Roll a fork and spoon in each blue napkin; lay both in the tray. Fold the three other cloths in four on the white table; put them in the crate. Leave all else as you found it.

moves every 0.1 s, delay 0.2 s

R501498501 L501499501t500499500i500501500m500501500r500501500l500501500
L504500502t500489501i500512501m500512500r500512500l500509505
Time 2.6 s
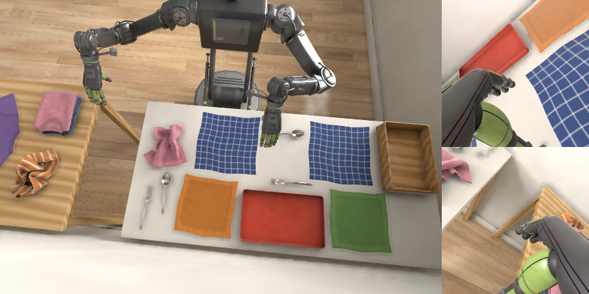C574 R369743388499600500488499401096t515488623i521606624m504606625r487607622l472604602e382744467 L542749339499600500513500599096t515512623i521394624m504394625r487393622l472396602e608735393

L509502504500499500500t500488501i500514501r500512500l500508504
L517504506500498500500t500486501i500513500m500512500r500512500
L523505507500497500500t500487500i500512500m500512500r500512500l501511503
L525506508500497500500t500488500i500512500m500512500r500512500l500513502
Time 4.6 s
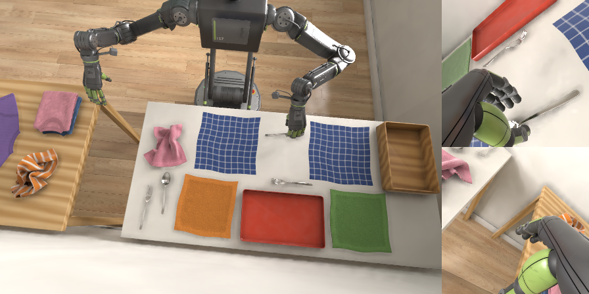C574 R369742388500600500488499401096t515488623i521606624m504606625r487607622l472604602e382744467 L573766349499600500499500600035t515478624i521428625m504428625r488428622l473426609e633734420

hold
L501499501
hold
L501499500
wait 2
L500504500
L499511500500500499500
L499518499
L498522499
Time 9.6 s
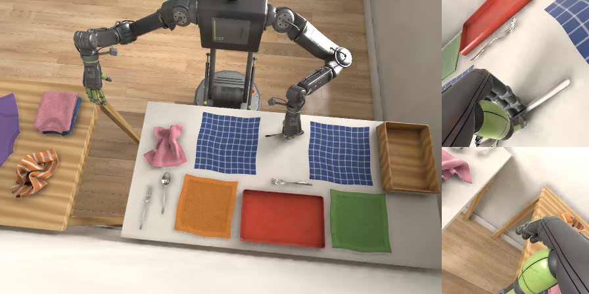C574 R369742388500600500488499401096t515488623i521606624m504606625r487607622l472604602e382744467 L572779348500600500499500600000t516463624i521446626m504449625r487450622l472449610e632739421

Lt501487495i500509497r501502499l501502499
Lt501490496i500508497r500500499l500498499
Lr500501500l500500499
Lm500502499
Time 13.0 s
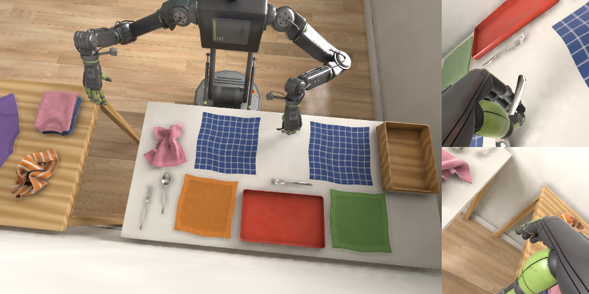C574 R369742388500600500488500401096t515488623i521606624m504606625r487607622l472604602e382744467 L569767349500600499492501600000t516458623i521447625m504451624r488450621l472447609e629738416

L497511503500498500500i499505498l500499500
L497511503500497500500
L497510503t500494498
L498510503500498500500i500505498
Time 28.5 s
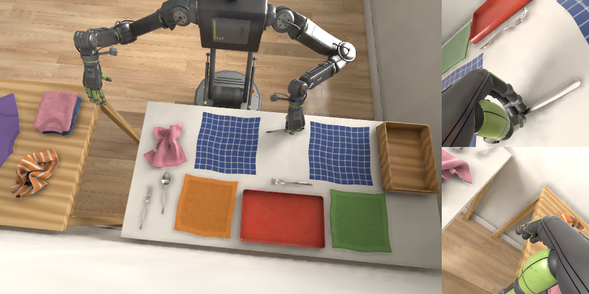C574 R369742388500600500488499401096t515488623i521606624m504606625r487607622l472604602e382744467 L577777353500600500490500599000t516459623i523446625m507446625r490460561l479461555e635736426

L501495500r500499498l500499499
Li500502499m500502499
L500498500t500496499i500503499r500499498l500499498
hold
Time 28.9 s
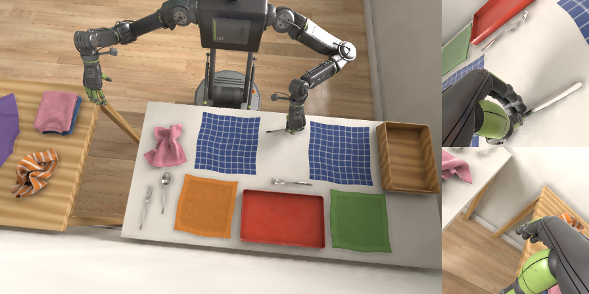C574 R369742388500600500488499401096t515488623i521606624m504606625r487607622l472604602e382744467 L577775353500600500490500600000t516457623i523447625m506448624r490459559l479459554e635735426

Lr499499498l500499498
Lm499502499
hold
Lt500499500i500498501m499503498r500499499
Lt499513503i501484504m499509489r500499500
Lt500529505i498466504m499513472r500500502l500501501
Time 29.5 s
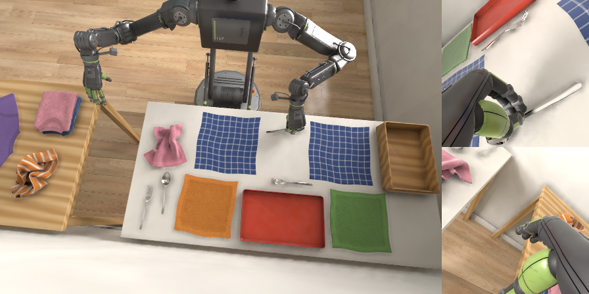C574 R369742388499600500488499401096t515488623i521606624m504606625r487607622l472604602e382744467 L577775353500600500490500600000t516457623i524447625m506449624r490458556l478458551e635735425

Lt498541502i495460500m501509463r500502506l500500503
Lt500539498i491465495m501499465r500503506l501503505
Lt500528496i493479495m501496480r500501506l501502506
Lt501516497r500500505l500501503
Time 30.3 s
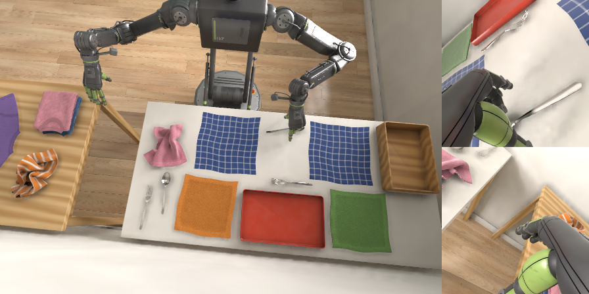C574 R369742388499600500488499401096t515488623i521606624m504606625r487607622l472604602e382744467 L577775353500600500490500600070t515512623i515396624m506456575r490460565l478461558e635735425

Li500514494
Li500514487
Li501513483
Lt500501497i501510489
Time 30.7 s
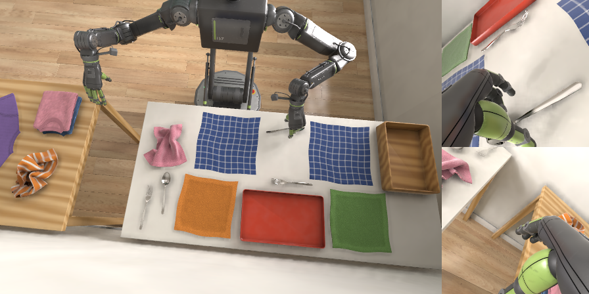C574 R369742388500600500488499401096t515488623i521606624m504606625r487607622l472604602e382744467 L577775353500600500490500600046t515496627i515413622m506457574r490460566l479461559e635735425

Lt500495493i501510495
Lt501489485i501511499
Lt500489484i500505500
Lt500491488i500505500
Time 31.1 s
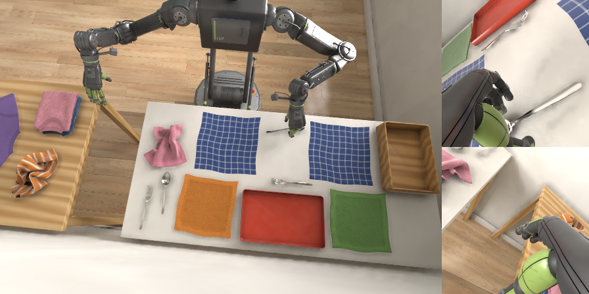C574 R369742388500600500488499401096t515488623i521606624m504606625r487607622l472604602e382744467 L577775353500600500490500600031t516489618i517430608m506457574r490460566l479461560e635735425

Lt500491495i500503500
Lt501488499
Lt500499499i500502499
Lt500502500i500501500
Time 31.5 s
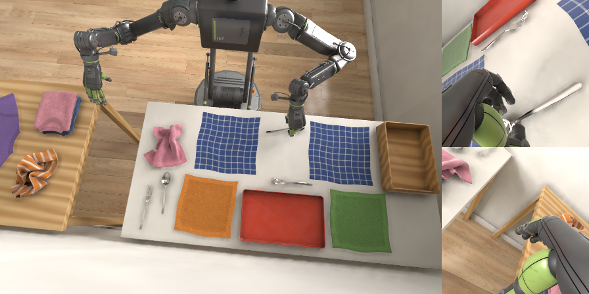C574 R369742388500600500488499401096t515488623i521606624m504606625r487607622l472604602e382744467 L577775353500600500490500600018t516479606i517434608m506457574r490460566l479461560e635735425

Lt501499500
Lt501497500
Lt501496500
Lt500499500i500501500
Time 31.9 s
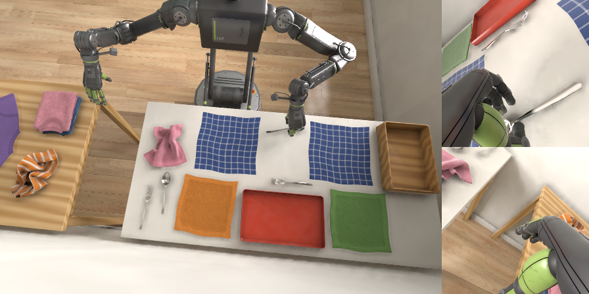C574 R369742388500600500488499401096t515488623i521606624m504606625r487607622l472604602e382744467 L577775353500600500490500600014t517475606i517435608m506457574r490460566l479461560e635735425

Lt500497499i501504499m500500499r500500499l500500499
Lt500499500i500501500m500499500r500500501l500501500
Lt500497499i500502499m500500499r500500499l500500499
Lt500499500i499498500m500500501r500500501l500500501
hold
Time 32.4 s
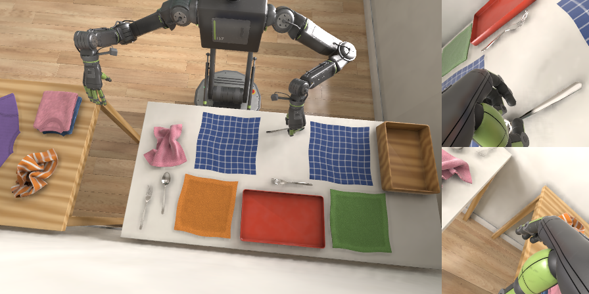C574 R369742388500600500488499401096t515488623i521606624m504606625r487607622l472604602e382744467 L577775353500600500490500600009t517471606i518437607m506456573r490460565l479461559e635735425

Lt500500501
hold
L501500501
L502502501
L504504501
L505506502
L506506502
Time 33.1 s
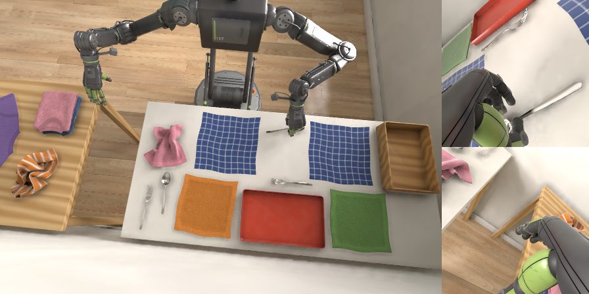C574 R369742388500600500488499401096t515488623i521606624m504606625r487607622l472604602e382744467 L577776353500600500490500600010t517471607i518435607m506457574r490460566l478461560e635735426

L505506502
L504507502
L503508501
L502507500
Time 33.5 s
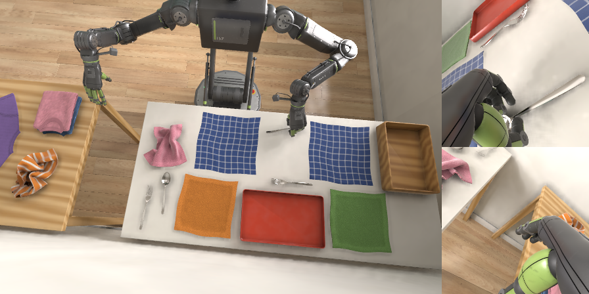C574 R369742388500600500488499401096t515488623i521606624m504606625r487607622l472604602e382744467 L579778354500600500490500600010t517471607i518435608m506457574r490460566l478461560e636734428

L501506500
hold
hold
hold
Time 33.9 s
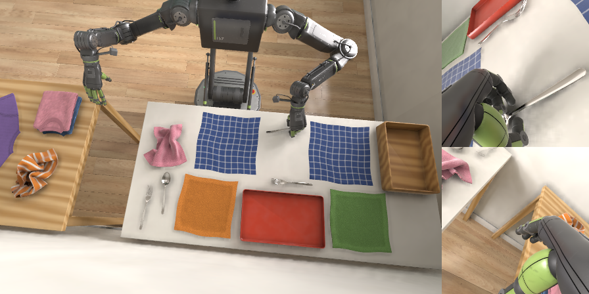C574 R369742388499600500488499401096t515488623i521606624m504606625r487607622l472604602e382744467 L580782354500600500490500600010t517471607i518435608m506457574r490460566l478461560e636734429

L499499501t500495500i500505501
hold
Li500505500
Li501506500
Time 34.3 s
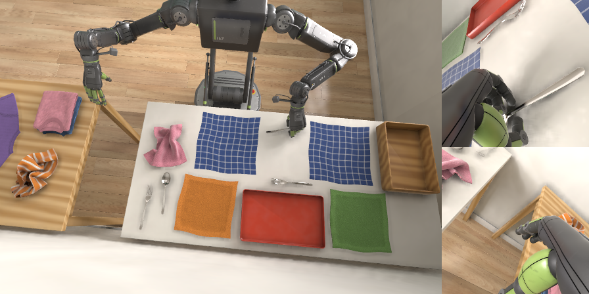C574 R369742388499600500488499401096t515488623i521606624m504606625r487607622l472604602e382744467 L579782354500600500490500600006t517468607i518437608m506457574r490460566l478461560e636734429

Lt500499500i501506500
Lt500498500i501506500
Lt500497500i500506499
Lt500497500i500504499
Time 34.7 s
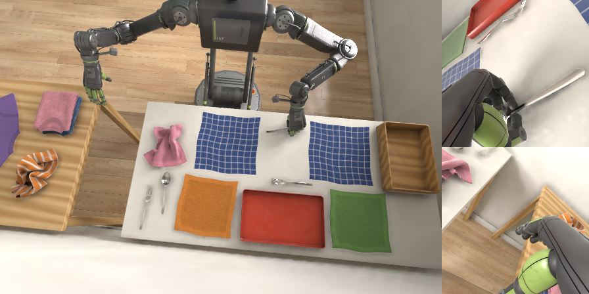C574 R369742388499600500488499401096t515488623i521606624m504606625r487607622l472604602e382744467 L579782354500600500490500600000t517465607i519444609m506457574r490460566l478461560e636734429

Lt500500499i500502499r500500499l500500499
Lt501498497i501504497m500500497r500500497l501500498
L501499500500499500500l501500497
L501498500t501496498i501505498m500500497r500500497
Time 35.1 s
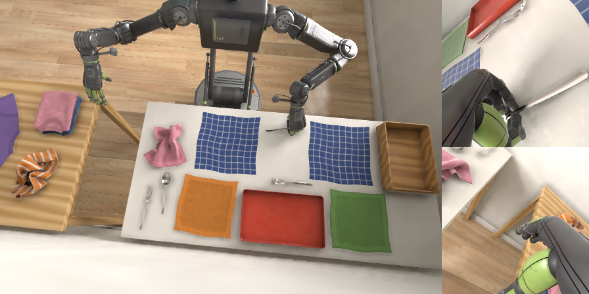C574 R369742388499600500488499401096t515488623i521606624m504606625r487607622l472604602e382744467 L579782354500600500490500600000t517465607i519447609m506457574r490460566l478461559e636734429

L501496500m500500497r500500497l501500497
L500495500m500500497r500500497
L501493500t500495499m500500497r500500497l500500498
L501493500m500500497r500500497l500500498
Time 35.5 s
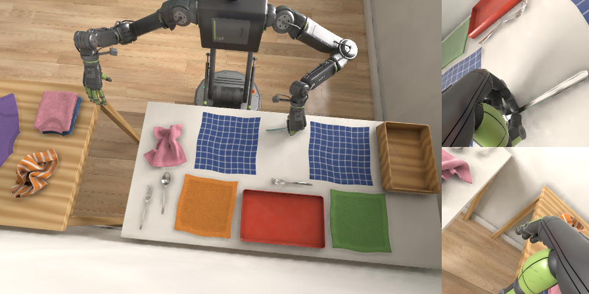C574 R369742388499600500488499401096t515488623i521606624m504606625r487607622l472604602e382744467 L579781354500600500489500599000t518464606i519449608m506456570r490460562l479461556e636734428

L501493500m500500497r500499498l500499498
L500495500t500496498i500504498m500500497r500499498
Li501504498m500499498l500499499
hold
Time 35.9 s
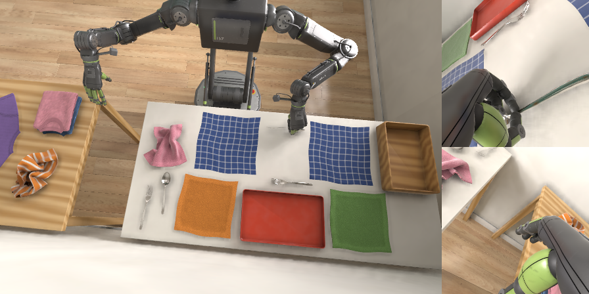C574 R369742388499600500488499401096t515488623i521606624m504606625r487607622l472604602e382744467 L580778354500600500489500599000t517463606i519449608m507456566r490460559l479460553e636734428

Lr500499499l500499499
L500498500
L500495501
L501492501
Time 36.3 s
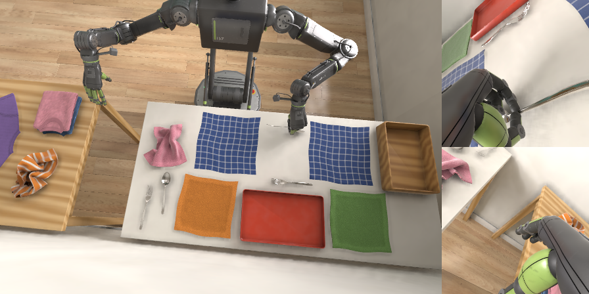C574 R369742388499600500488499401096t515488623i521606624m504606625r487607622l472604602e382744467 L579778354500600500490500599000t517463606i520450608m507455565r490459558l478459552e636734428

L501491500
L500491500
L500491500499501501500
L500491501
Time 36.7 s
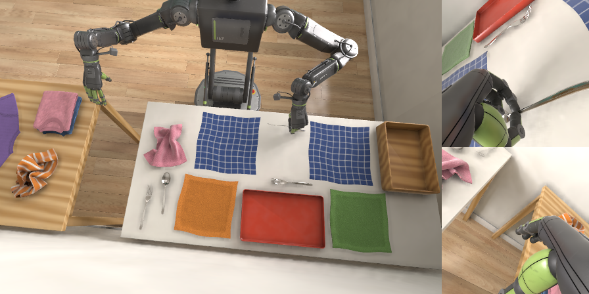C574 R369742388499600500488499401096t515488623i521606624m504606625r487607622l472604602e382744467 L579775354500600500490500599000t517463606i520450608m507455565r490458557l478459552e637733428

L501491501500500500500
L501491500
L501494500
hold
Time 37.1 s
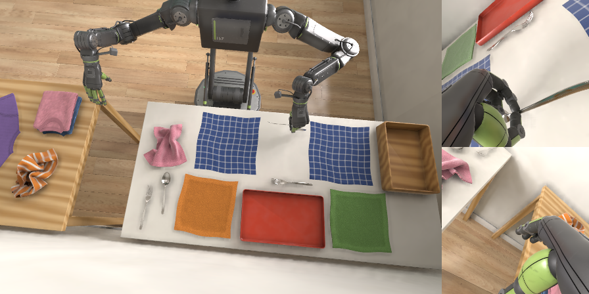C574 R369742388499600500488499401096t515488623i521606624m504606625r487607622l472604602e382744467 L579771354500600499490501600000t517463606i520450608m507455565r490458557l478459552e637732428

hold
Lt502495498i500503498r499499500
L501499500
L506499497
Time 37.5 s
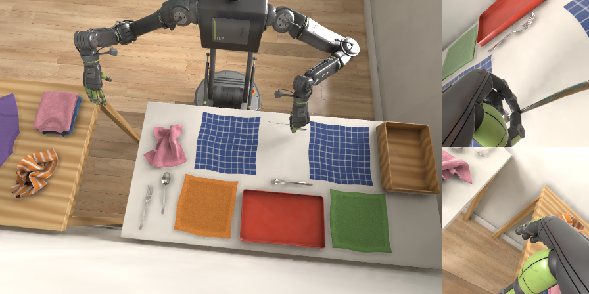C574 R369742388499600500488499401096t515488623i521606624m504606625r487607622l472604602e382744467 L580771354500600500490500600000t517463606i520450608m507455565r490458557l478459552e637731428

L513498493500501500500
L521498488
L526498485500501500500
L529498483500501500500
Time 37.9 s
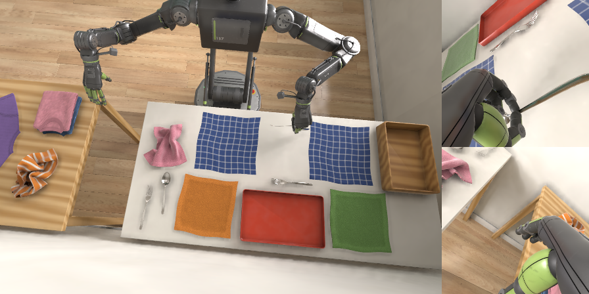C574 R369742388500600500488499401096t515488623i521606624m504606625r487607622l472604602e382744467 L583770352500600500491500600000t518462606i520450608m507455565r490458557l478459552e637730429

L529498483500501500500
L529498483500501500500
L529497483500501500500
L529498483499501500500
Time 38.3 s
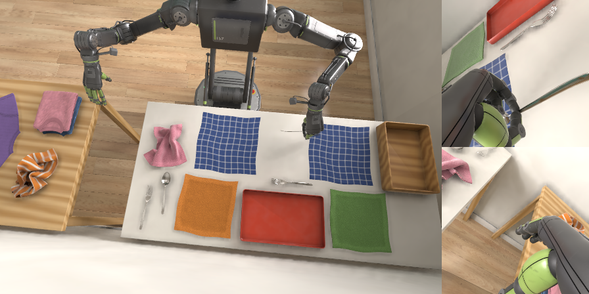C574 R369742388499600500488499401096t515488623i521606624m504606625r487607622l472604602e382744467 L595770344500600500492500600000t518462606i520450608m507455565r490458557l478459552e639728431

L528499483499501500500
L528499483500501499500
L527499482500501499500
L527500482500501500500
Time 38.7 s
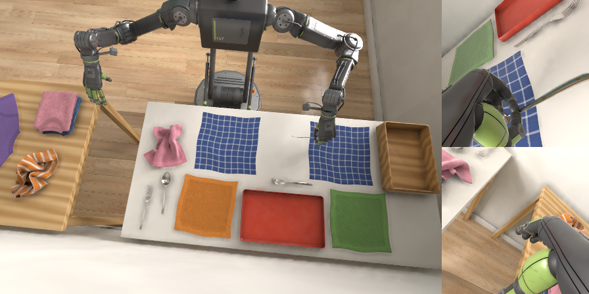C574 R369742388499600500488499401096t515488623i521606624m504606625r487607622l472604602e382744467 L608769335500600500494500600000t518462606i520450608m507455565r490458557l478459552e638728430

L527501481500501500500
L528501481
L527501481500501500500
L526502482
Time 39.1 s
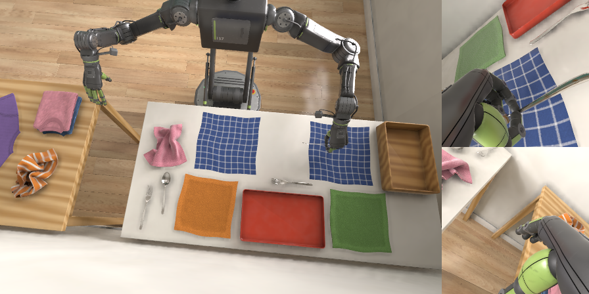C574 R369742388499600500488499401096t515488623i521606624m504606625r487607622l472604602e382744467 L618770328500600500496500600000t518462606i520450608m507455565r490458557l478459552e637730426

L526503481499501499500
L527503481499501499500
L527503481
L526506482500501500500
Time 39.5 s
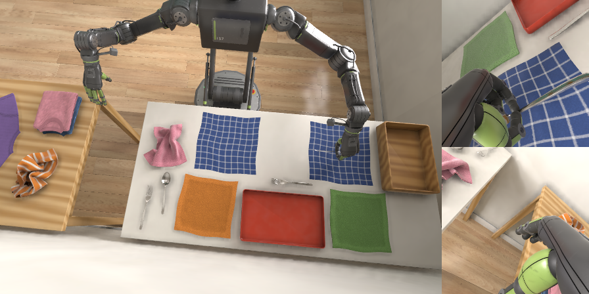C574 R369742388499600500488499401096t515488623i521606624m504606625r487607622l472604602e382744467 L631772318500600500498500600000t518462606i520450608m507455565r490458557l478459552e631734417

L524509483
L517512489
L509512495
L504507499
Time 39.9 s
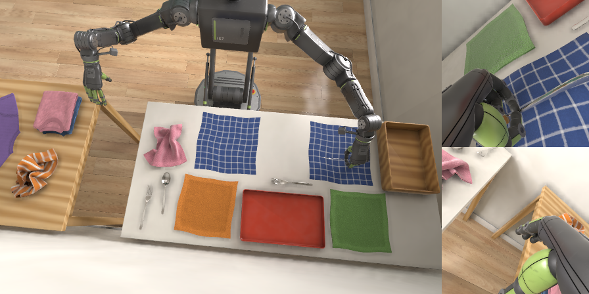C574 R369742388499600500488500401096t515488623i521606624m504606625r487607622l472604602e382744467 L640775311499600500499500600000t518462606i520450608m507455565r490458557l478459552e625734409

hold
hold
hold
hold
hold
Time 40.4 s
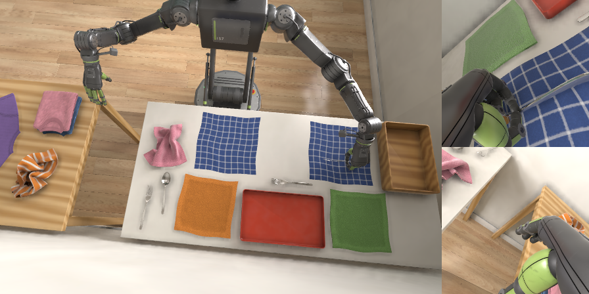C574 R369742388499600500488500401096t515488623i521606624m504606625r487607622l472604602e382744467 L642778310500600500499500600000t518462606i520450608m507455565r490458557l478459552e623734406

hold
L500498502
hold
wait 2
L500500501
